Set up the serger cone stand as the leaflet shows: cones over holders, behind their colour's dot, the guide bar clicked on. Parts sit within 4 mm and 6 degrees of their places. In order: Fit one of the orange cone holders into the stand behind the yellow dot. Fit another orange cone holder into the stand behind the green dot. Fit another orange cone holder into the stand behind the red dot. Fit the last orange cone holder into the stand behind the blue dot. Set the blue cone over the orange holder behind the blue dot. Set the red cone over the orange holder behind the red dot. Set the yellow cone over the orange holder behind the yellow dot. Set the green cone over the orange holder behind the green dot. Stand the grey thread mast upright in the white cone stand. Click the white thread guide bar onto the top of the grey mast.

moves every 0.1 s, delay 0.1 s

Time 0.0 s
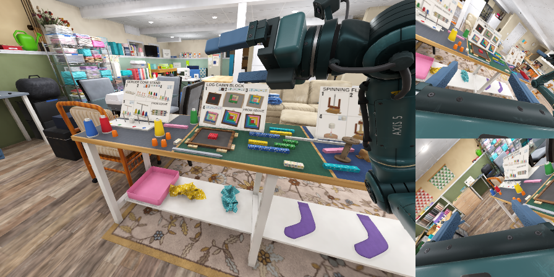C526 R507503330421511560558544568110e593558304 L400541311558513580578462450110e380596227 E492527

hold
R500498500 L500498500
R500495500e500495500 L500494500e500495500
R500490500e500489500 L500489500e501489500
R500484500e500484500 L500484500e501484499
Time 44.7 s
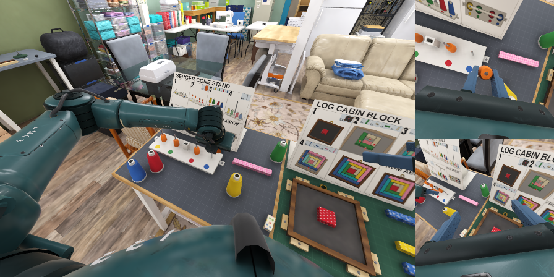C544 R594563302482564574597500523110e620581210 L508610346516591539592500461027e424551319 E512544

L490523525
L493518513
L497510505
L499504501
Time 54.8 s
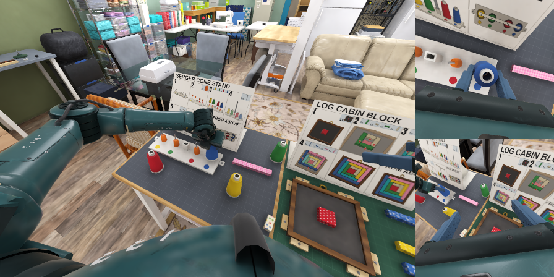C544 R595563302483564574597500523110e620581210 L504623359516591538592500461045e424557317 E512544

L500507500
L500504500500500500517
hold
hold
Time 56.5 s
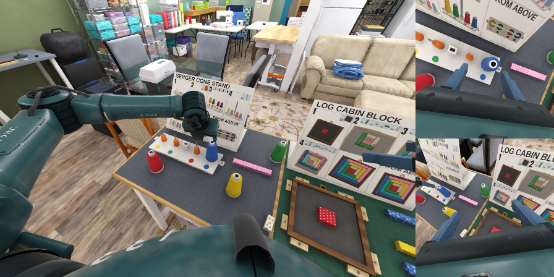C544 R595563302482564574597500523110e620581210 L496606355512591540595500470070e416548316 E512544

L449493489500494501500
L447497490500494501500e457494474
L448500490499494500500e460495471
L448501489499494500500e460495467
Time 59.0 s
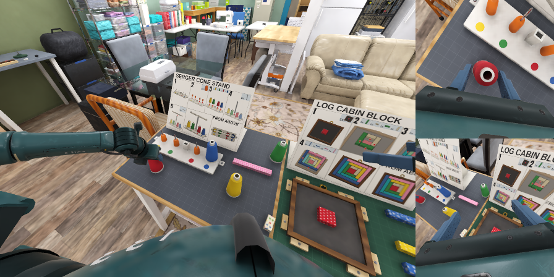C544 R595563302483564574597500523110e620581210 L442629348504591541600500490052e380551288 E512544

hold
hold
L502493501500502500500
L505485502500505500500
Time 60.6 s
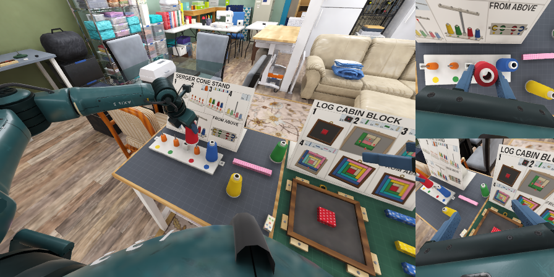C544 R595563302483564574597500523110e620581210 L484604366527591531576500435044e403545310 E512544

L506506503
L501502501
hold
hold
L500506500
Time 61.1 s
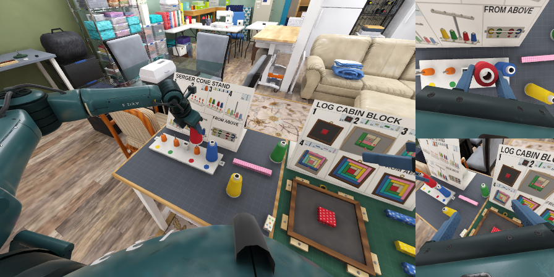C544 R595563302483564574597500523110e620581210 L487606367527591532575501434044e407546312 E512544

L500513500
L500521500
L500524500
L499524500
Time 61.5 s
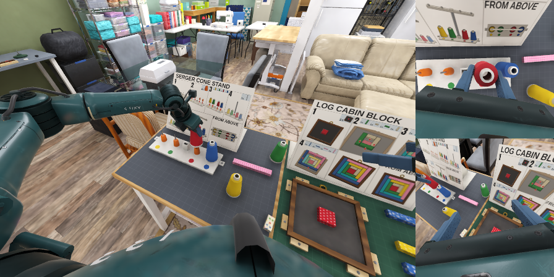C544 R595563302483564574597500523110e620581210 L487610367527591532575500434044e407548312 E512544

L499520500
L500517500
L500516500
L500515500
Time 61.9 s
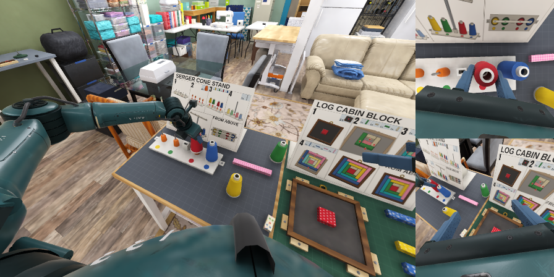C544 R595563302483564574597500523110e620581210 L487620367527591532575500434044e408553312 E512544

L500514499
L500509500
L500505500500500500518
L500502500
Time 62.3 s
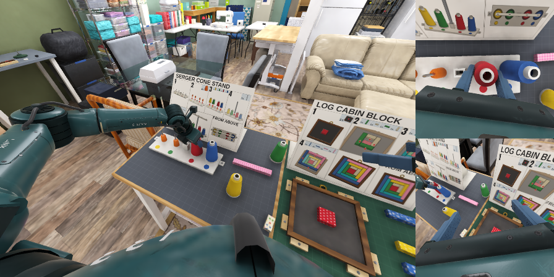C544 R595563302483564574597500523110e620581210 L487626367527591532575500434044e409555312 E512544

hold
hold
hold
hold
L499492499e497493500
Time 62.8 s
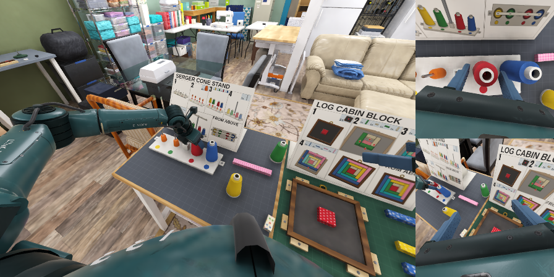C544 R595563302483564574597500523110e620581210 L487627367527591532575500434062e409556312 E512544

L498482498e495488500
L498469498500499500500
L498459497500498500500
L497451496500498500500
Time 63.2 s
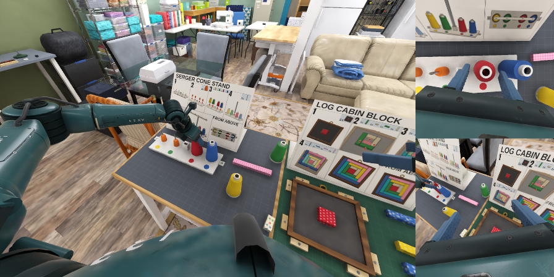C544 R595563302483564574597500523110e620581210 L486619367527591532576500435062e407552312 E512544

L499450494500498500508
L511457491500497500500
L526470486500497500500
L538491482500497500500e525492513
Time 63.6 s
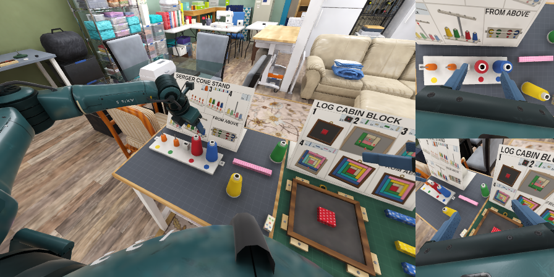C544 R595563302483564575597500523110e620581210 L487599364526591533578500438070e405544312 E512544

L542509479500497500500
L538517471500497500500
L533516463500498499500
L526514457500498499500
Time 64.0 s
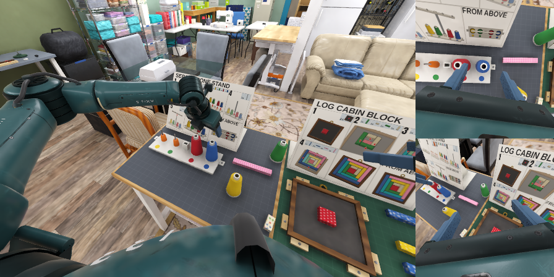C544 R594563302482564574597500523110e620581210 L501598356525591534581501441070e416542317 E512544

L522512454500498500500
L520512452500498500500
L519512453500498500500
L518514457500498500500
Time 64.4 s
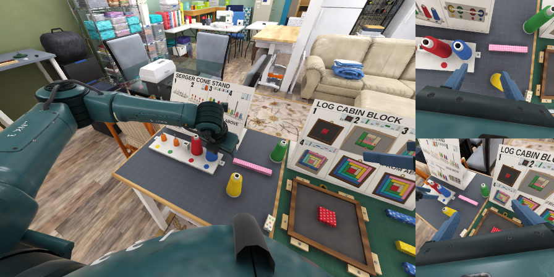C544 R595563302483564574597500523110e620581210 L514605334524590536583500444070e425546319 E512544

L518517462e527510503
L514516473500499500500
L509513484
L504508493
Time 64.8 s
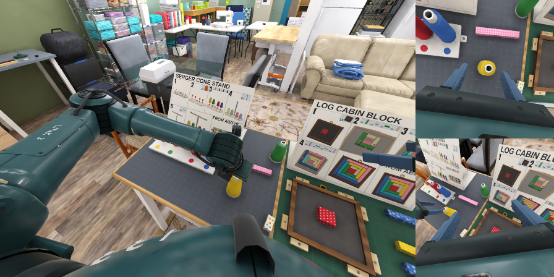C544 R595563302483564574597500523110e620581210 L521611318523590536584500446070e436551321 E512544

hold
L500500500
hold
L500501500
L501505501
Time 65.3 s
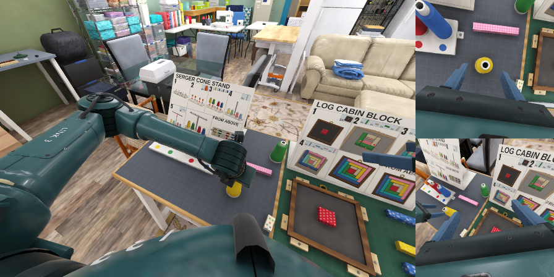C544 R595563302483564574597500523110e620581210 L522613317523590536584500446070e438553320 E512544

L501512503
L503519505500500499500
L504525506
L503524505
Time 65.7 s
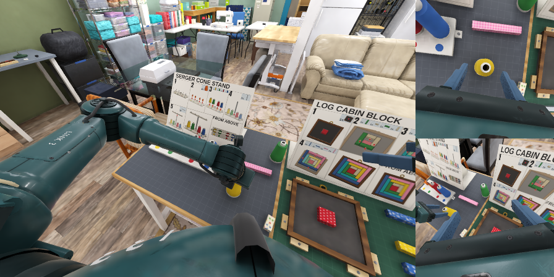C544 R595563302483564574597500523110e620581210 L522618318523590536584500446070e438556320 E512544

L502519504
L502514503
L502511502500500500462
L501506502
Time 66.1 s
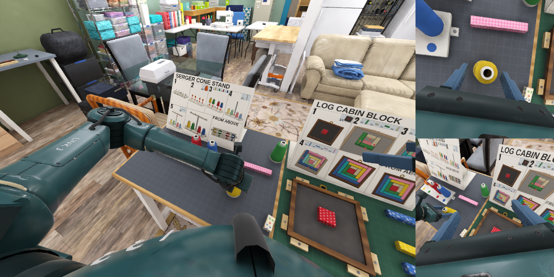C544 R595563302483564574597500523110e620581210 L524628320524590536584500446069e439561319 E512544

L500503501
hold
hold
L499493501
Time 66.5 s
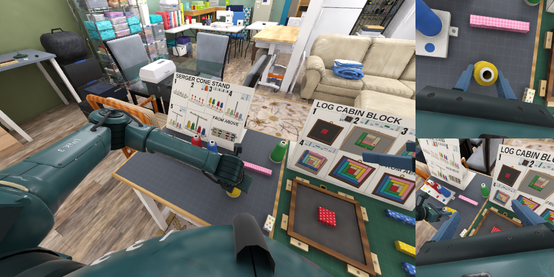C544 R595563302483564574597500523110e620581210 L524629320524590536584500446046e439562319 E512544

L496483502500498500500
L490471506500496500500e491482504
L482465509500494500500e483477504
L470468513500493500500e472480500
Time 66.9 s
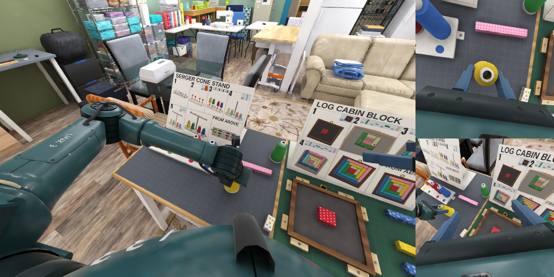C544 R594563302482564574597500523110e620581210 L521620322522590537586500449045e437558319 E512544

L459476515500493500500e460483496
L452485517500493500500e454487491
L451490518500493500500e453490487
L452491521500493500500e456489484
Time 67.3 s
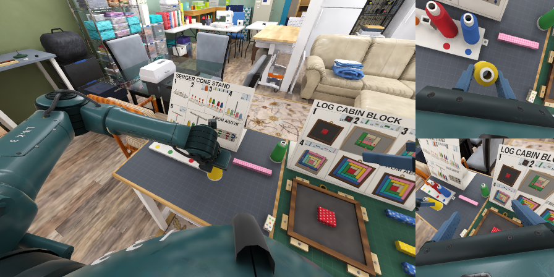C544 R595563302482564574597500523110e620581210 L505611328519590539591499458045e421550318 E512544

L452492523500493501500
L454493526500493500500
L457493530500493500500
L460492534500493500500
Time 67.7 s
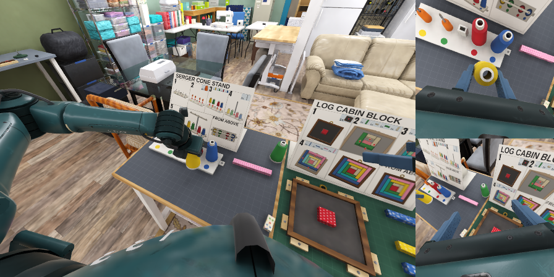C544 R595563302482564575597500523110e620581210 L485608338515590541594499467045e402546310 E512544

L462492538500493501500
L465493541500493501500e486493490
L467494543500493500500e492493494
L468494543501493500500
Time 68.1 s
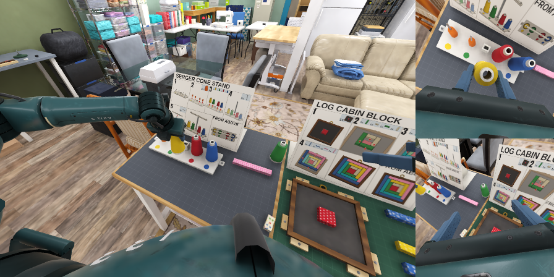C544 R595563302482564575597500523110e620581210 L467605356509590542598500478045e393544304 E512544

L469493542501493500500
L469492544501493500500
L470494543500494500500
L471499539500495500500
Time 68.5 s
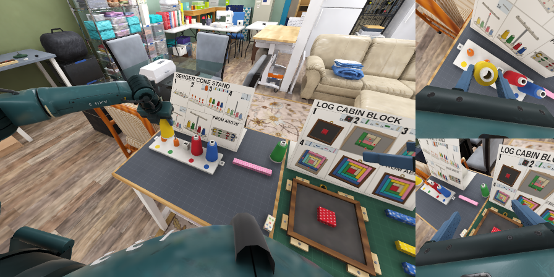C544 R595563302483564574597500523110e620581210 L453602375505590543599500489045e393542303 E512544

L473504534500495500500
L479509524
L487511513
L494507505501500501500
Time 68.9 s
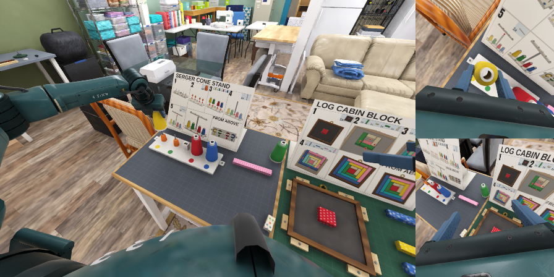C544 R595563302483564574597500523110e620581210 L443604388503591542600499494045e395544305 E512544

hold
hold
L500500500
L500501500
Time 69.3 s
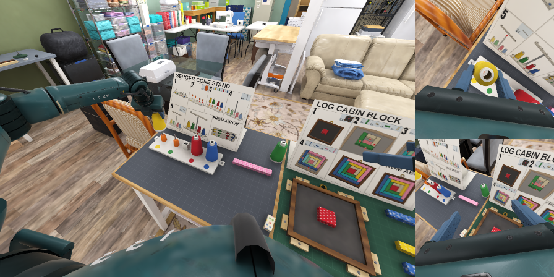C544 R595563302483564574597500523110e620581210 L442605389502590543600500494045e396544306 E512544

L502506500
L503513500
L502521500
L501525500e503506501
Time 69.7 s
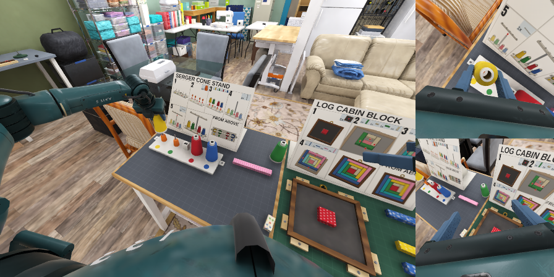C544 R595563302483564574597500523110e620581210 L443609389502590543600500494045e396546306 E512544

L501524500
L501520500
L500518500
L500517500
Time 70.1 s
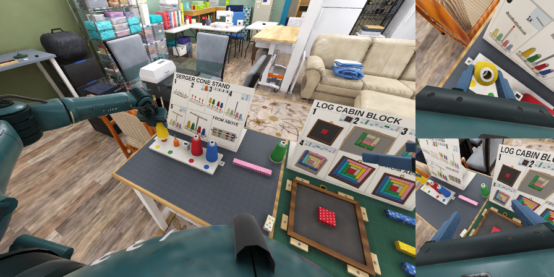C544 R595563302483564574597500523110e620581210 L443620389502590543600500494045e398549307 E512544

L500515500
L500513500
L500508500
L500505500500500500517
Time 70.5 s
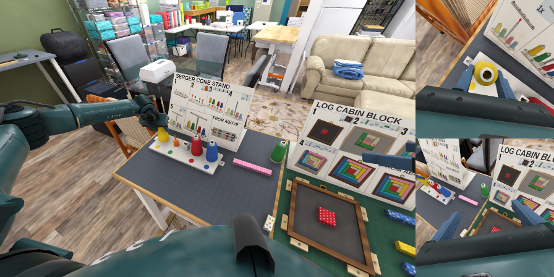C544 R595563302483564574597500523110e620581210 L443625389502590543600500494045e399552307 E512544

hold
hold
hold
hold
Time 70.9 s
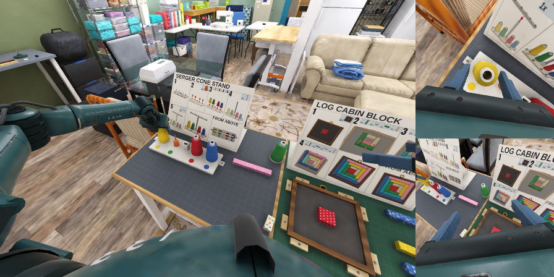C544 R595563302483564574597500523110e620581210 L443627389502590543600500494062e400553307 E512544

hold
L500491499500501499500
L500481498500503499500
L500467498501506500500
L501456497501508500500
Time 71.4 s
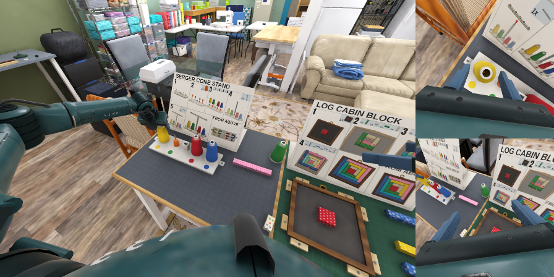C544 R595563302483564574597500523110e620581210 L443621388504590543600500491062e398551307 E512544

L501449496501508499500
L502446495501509499500e488480492
L504445496501510499500e491479494
L510447498502511499500e497483498
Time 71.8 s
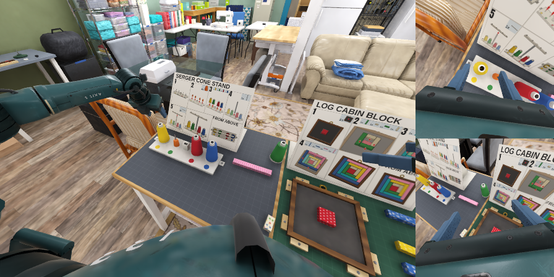C544 R595563302482564574597500523110e620581210 L444602387510589544598499480062e393544303 E512544

L525458504502513499500e508486506
L540474509501513499500e521491517
L550492514501512499500
L552507515502511499500
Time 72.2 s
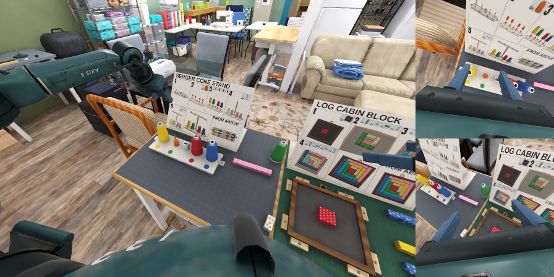C544 R595563302483564574597500523110e620581210 L456583389521588543592498460062e396538306 E512544

L553515514502510500500
L553515511502509499500
L554515505502510499500
L554516500502510499500
